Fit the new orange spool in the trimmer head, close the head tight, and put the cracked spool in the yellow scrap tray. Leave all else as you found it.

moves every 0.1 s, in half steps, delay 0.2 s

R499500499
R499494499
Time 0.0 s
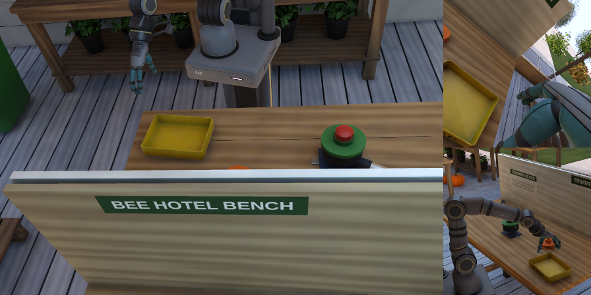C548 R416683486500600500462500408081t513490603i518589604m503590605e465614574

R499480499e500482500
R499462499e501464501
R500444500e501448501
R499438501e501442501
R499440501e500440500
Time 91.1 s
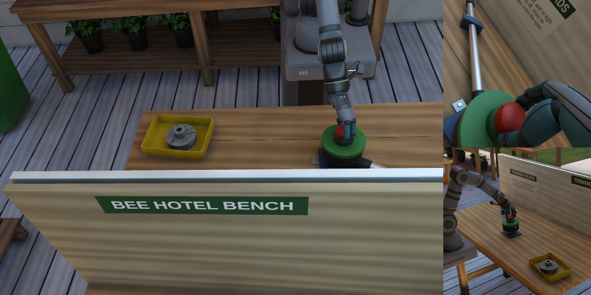C548 R553701431500600500508501400038t512514605i518565606m503563605e546606519

R503500500499570501500
R504500498499590501500e586518492
R503500497500616503500
R503498497499638504500
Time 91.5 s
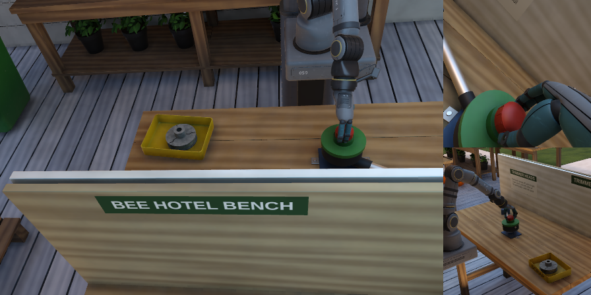C548 R553701431501600501472501404038t512514605i518565606m503564605e559606519

R503498497499650504500
R503498497497654503500
R503500497499656501500
R503500497499656501500
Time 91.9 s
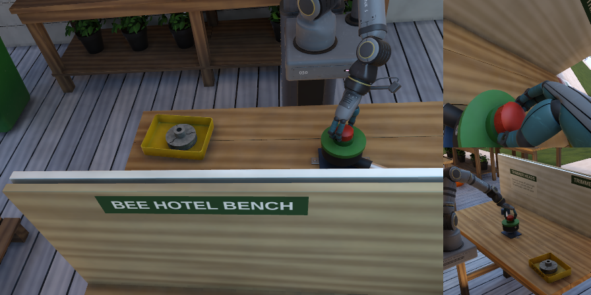C548 R553701431501600501419501441038t512514605i518565606m503563605e573612515

R503500497501656501500
R501500496501654501500
R501500496501652499500t506518497i500489498
R500500497501630499500
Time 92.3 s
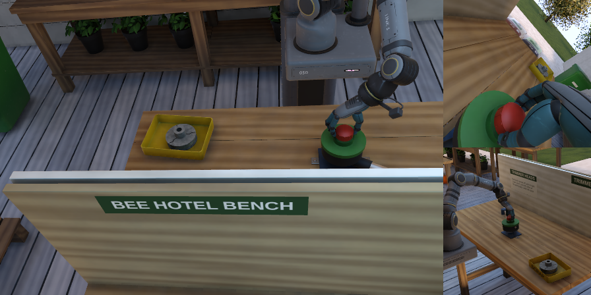C548 R553701431500600500402500520038t511513605i518565606m503563605e580625502

R499500499501602499500t505514497i500490498m500495499
R499500499503564500500t502505499i500496499m500498499
R499500499501536501500t499499500i500499500m501500500
Rt499498500i500501500m500501500
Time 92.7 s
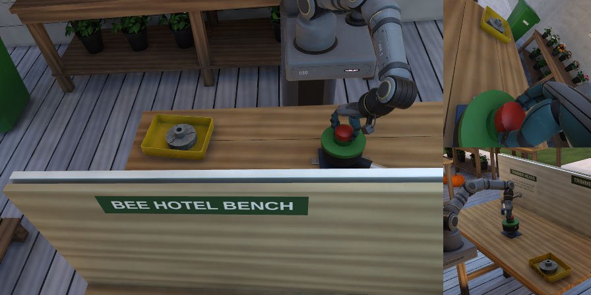C548 R553701431500600500440500580038t512514605i518566606m503564606e574640488

R499498499500506500500t500498500i500501500m500502500
Rt500498500i500502500m500502500
Rt500495500i499504500m500505500
Rt501494500i500506500m500506500
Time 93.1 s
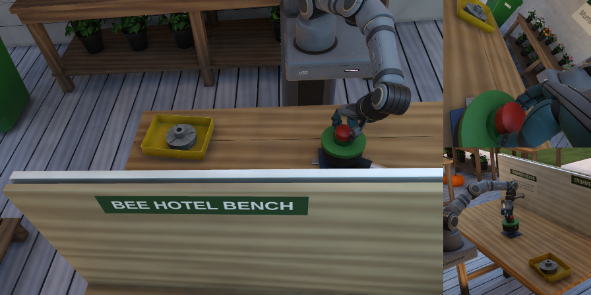C548 R553701431500600500454500589042t511512605i518568606m503566606e571643486

Rt501496500i500503500m500504500
Rt501498500
hold
Rt501500500
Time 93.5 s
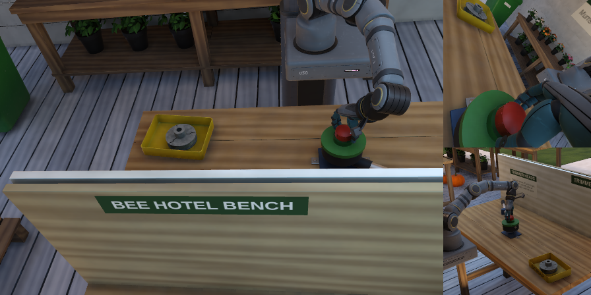C548 R553701431500600500454500589053t512506605i518573606m503572606e570643486

R497500503
hold
hold
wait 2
R499498499500480500500
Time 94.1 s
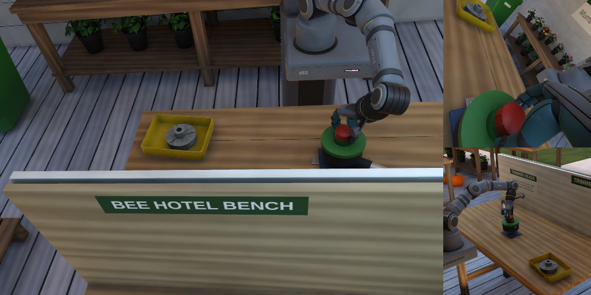C548 R553701431500600500454500589053t513506605i518573606m503572606e571643486

R499498499500456500500
R500498500500418500500
R499498501500386500500
R499498501500362500500
R499498501500350500500
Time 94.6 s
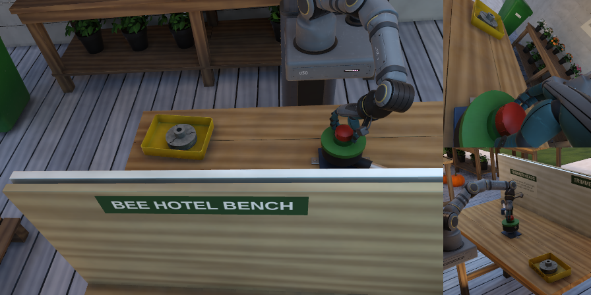C548 R553701431500600500438500579053t513506605i518573606m503572606e574640489

R499498501500346500500
R500500503500344500500
R500500503500344500500
R503502503500344500500
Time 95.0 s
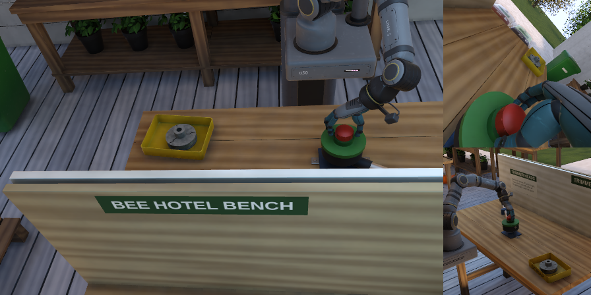C548 R553700430500600500401500516053t513506605i518573606m503572606e580625502

R503502503500346500500
R504502501500350500500
R501500501499372499500
R500498500497398500500
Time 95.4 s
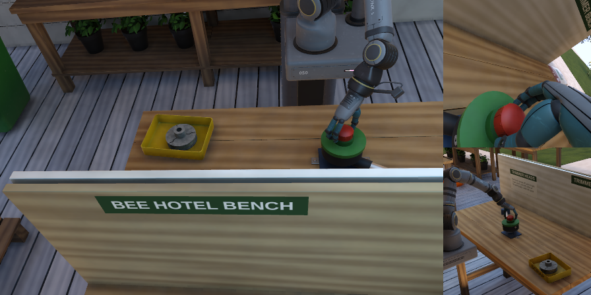C548 R553701431500600501422501437053t513506605i518573606m503572606e573611515

R499496499497420500500
R499496499497430500500
R497496497499434499500e412498501
R497496497499434499500
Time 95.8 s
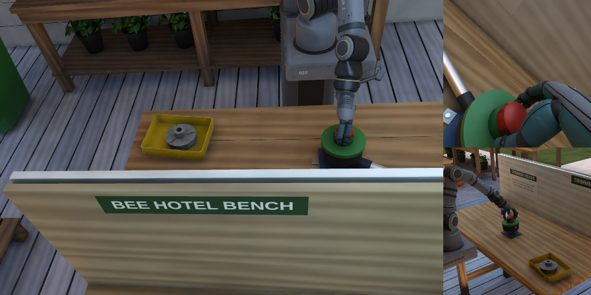C548 R553701431500600501474501404053t513506605i518573606m503572606e560606519

R497496497499432499500
R497496497499430499500e406514495
R498494496499428499500
R500496497499410499500
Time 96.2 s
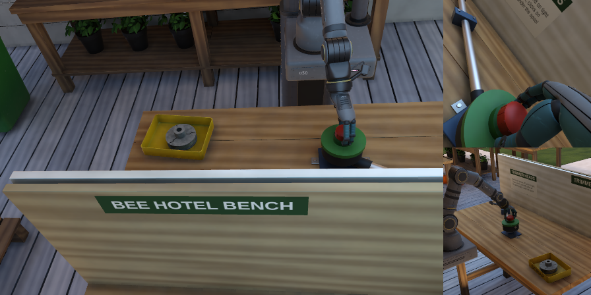C548 R553701431499600501509501400053t513506605i518573606m503572606e546606519

R500496497499384499500
R500496497498364496500
R497494497498352496500
R496496499500346497500
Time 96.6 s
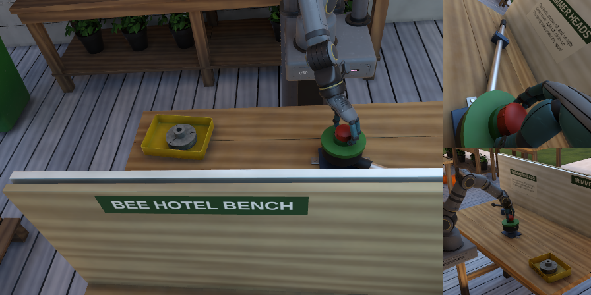C548 R553701431499600501551502414053t513506605i518573606m503572606e531611516

R494500500499346499500
R494502500500346500500
R496502502500346500500
R496502502501346501500
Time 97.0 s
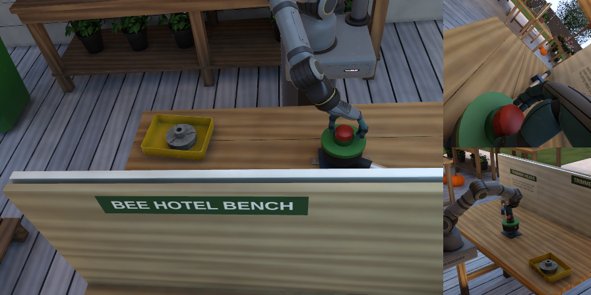C548 R554700431500600500598500478053t513506605i518573606m503572606e518625506

R497502503501348501500t500501500m500498500
R499502504501368501500t500505500i500497500m500495500
R500500503503396500500m500495500
R500498503501432501500t500504500i500496500m500494500
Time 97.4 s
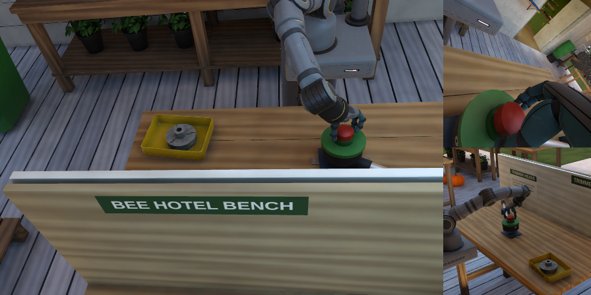C548 R553701430500600499582500557053t513507605i518573606m503572606e525641490

Rt500504500i500496500m500494500
R501498501500498503500t500504500i500496500m500494500
R500498500501530501500t500499500i500495500m500500499
R500500500500570500500i500495500
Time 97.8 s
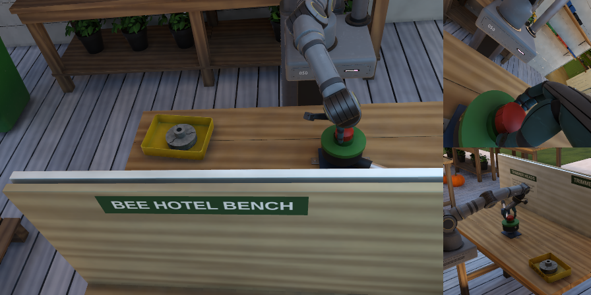C548 R553701431501600500548500588043t513511605i518568606m503565606e535648484

R500500500500608500500t500502499i500498499m500497499
R497498500500634500500t501510499i500495499m501494499
R497498500500650500500t501516498i499491498m501493499
R499498501501654499500t501517497i499489498m500493498
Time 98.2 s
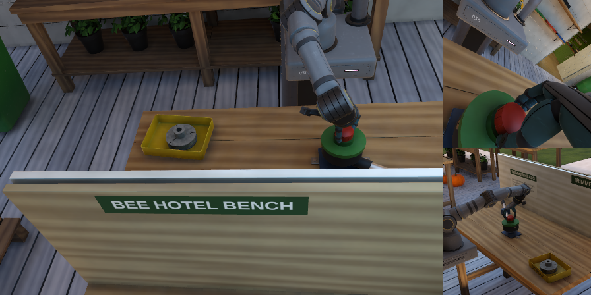C548 R553701431500600500570500572042t513511605i518566606m503565605e529644487

R499498501500656497500i499488498m500492498
R499498501500658497500
R499498501500658497500i499490498
R499498501500656500500t502518497
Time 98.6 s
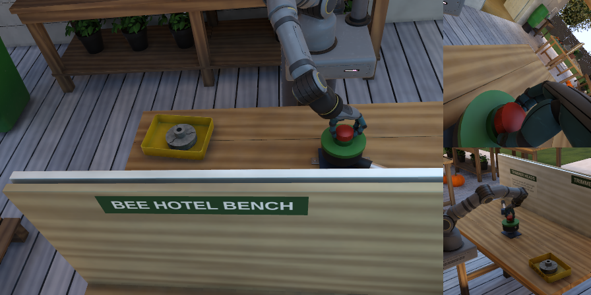C548 R553701431499600500600501501039t512512604i518564605m503563605e518630501

R497500503500654500500
R497500503500634500500
R497498503497608500500
R497498503497586500500
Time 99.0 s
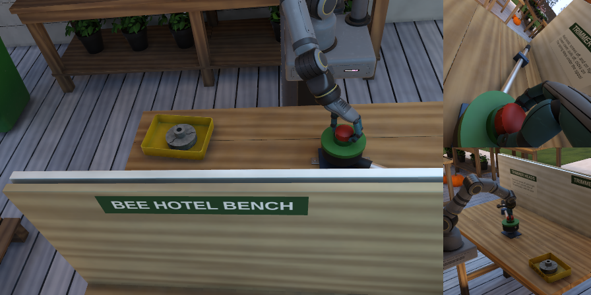C548 R553701431499600501567501426039t511512604i517564605m503562605e525614514

R499498501499574501500
R501498501500568500500e597484507
R501498501500566500500
R501498501500564500500
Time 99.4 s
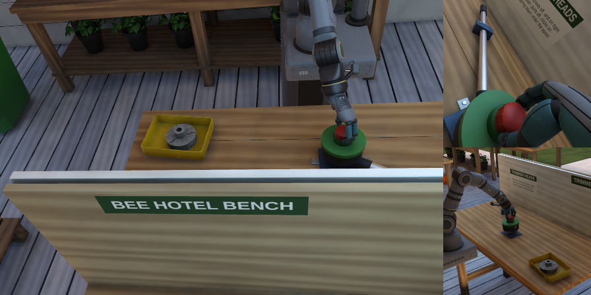C548 R553701431499600500519501402039t512513604i517565605m503564605e542607518

R501498501500564500500e586504504
R501498501499564501500
R500498500500576503500e579514497
R500498500500602503500
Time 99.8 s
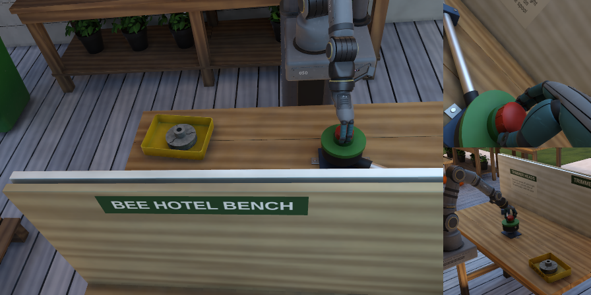C548 R553701431501600501485501401039t512513604i517565605m503564605e556606519

R499498499500628503500t503515497i500488498
R500496497499644504500
R501496499500652506500
R501496499500654506500
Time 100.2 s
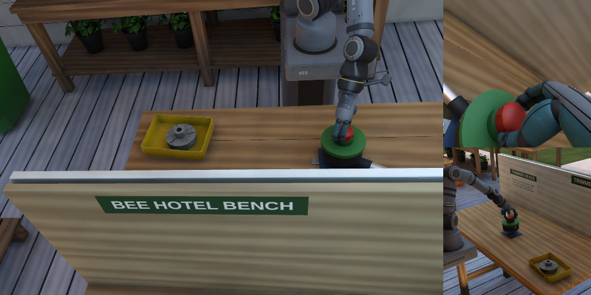C548 R553701431502600501440502420039t513513604i518565605m503564605e569609517

R503498500502654504500
R503498500501654501500i499491499
R503498500501654501500
R503498500503654500500
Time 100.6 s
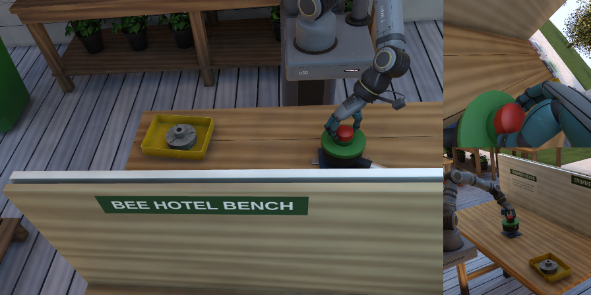C548 R553701431501600500401501489039t512512604i518563605m503562605e581620507

R501498499503642500500
R501498499503616500500
R501498499503582500500t502509499i500494499m500496499
R501498499503548500500t500501500i500499500m500499500
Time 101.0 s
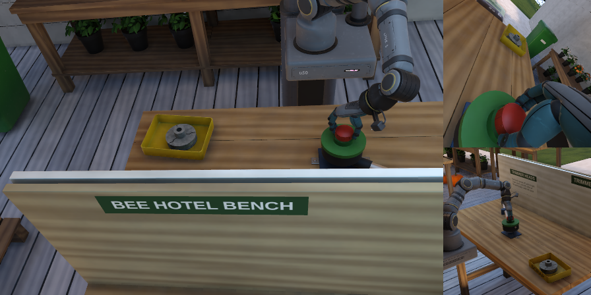C548 R553701431500600499425501566039t512512604i517564605m503563605e578636492

Rt500499500i500501500m500501500
Rt500498500i500501500
Rt501497500i500501500m500501500
Rt501497500i500502500m500501500
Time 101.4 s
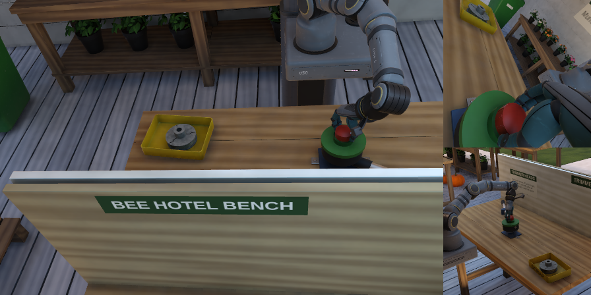C548 R553701431500600500453500588042t511511604i518566605m503565605e572643486

Rt501495500i500506500m501507500
Rt501497500m501508499
Ri500503500m501505500
R499498501500492500500m500501500
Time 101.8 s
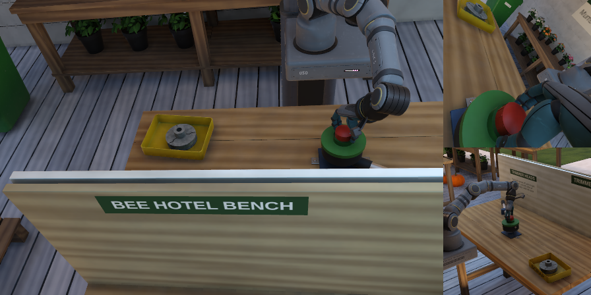C548 R553701431500600500453500589048t512508604i518569606m503568605e571644486

R499498501500474500500
R499498501500444500500m500499500
R497498500500406500500
R497498500500374500500
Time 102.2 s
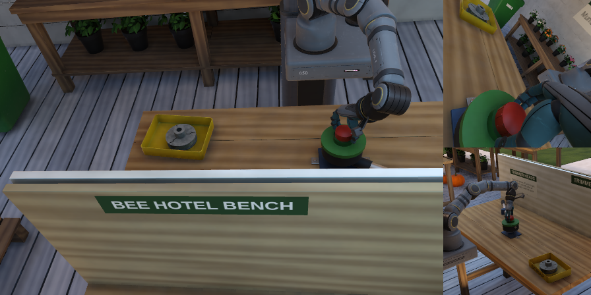C548 R553701431500600500450500587054t512506604i518572605m503573605e572643487

R499498501500356500500
R499498501500348500500
R500498503501346501500
R500500503500344503500
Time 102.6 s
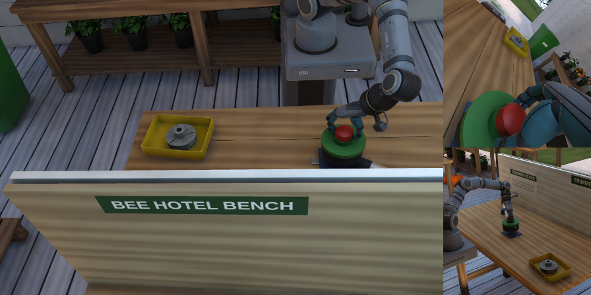C548 R553701430500600500412500547054t512506604i518572605m504572605e580632496

R500500503499344501500
R501502501500344500500
R503502503501344499500
R503502503501358499500
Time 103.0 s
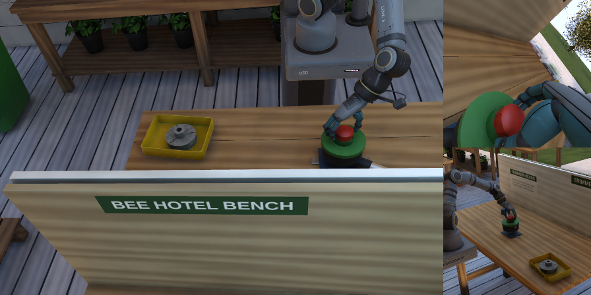C548 R553701431500600500406500466054t512506604i518572605m504572605e579617511

R501498501499384499500
R501496499496408499500
R500496497496426499500
R497496497497434500500
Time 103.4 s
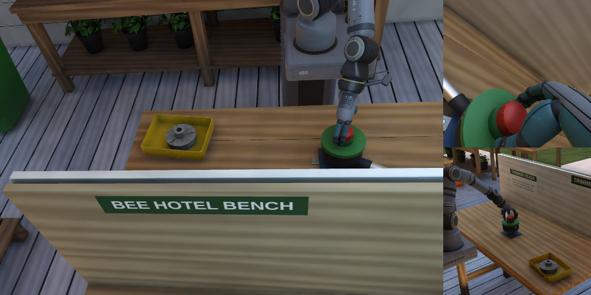C548 R553702431500600502456502410054t512506604i518572605m504572605e566608518

R496496499500436500500e411498499
R496496499500434500500
R499496499499434499500e408510497
R498496496499432499500
